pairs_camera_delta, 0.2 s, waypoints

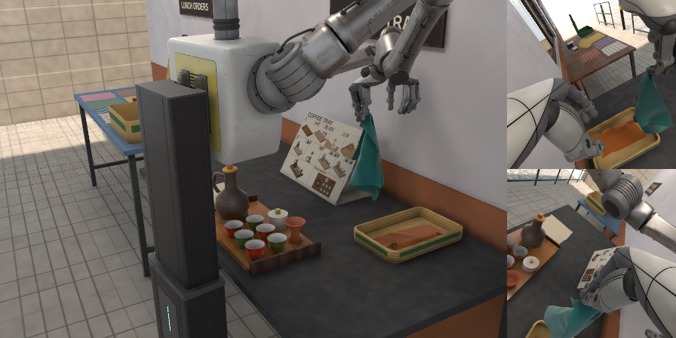R 325 -157 1504, 8 92 37, -46 -30 84, 0, tips 18 45 135, 26 52 135, 6 52 136, -11 51 132. L 462 -198 1616, -13 95 27, -45 -30 84, 39, tips 14 -23 134, 25 -78 136, 7 -78 135, -11 -79 131. Base. Camera 828, -4 -93 -36

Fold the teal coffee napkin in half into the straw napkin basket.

R: position x=-5 y=-3 z=-3 rotation rx=-2.5 ry=-1.8 rz=+4.9 thumb thumb_x=+3 thumb_y=+20 thumb_z=-7 index index_x=-3 index_y=-9 index_z=-4 middle middle_x=+0 middle_y=-6 middle_z=-3 ring ring_x=+0 ring_y=+0 ring_z=+0 | L: position x=-10 y=+14 z=+7 rotation rx=-0.9 ry=-0.7 rz=+1.9 grip=+1 thumb thumb_x=+0 thumb_y=+0 thumb_z=+0 index index_x=+0 index_y=+0 index_z=-1 middle middle_x=+0 middle_y=+0 middle_z=+0 ring ring_x=+0 ring_y=+0 ring_z=+1 | base forward=+0 left=+0 turn_left=+0.0
